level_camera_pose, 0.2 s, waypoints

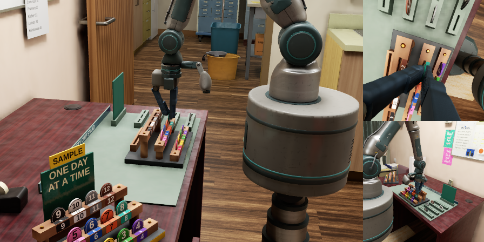R -23 513 1448, 0 100 0, 99 0 -14, 2. Base. Camera 616, 1 35 94, 100 -3 0
R494628612500600500599500486002 B500500500

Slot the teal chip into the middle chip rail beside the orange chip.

R494630612500600500599500486000
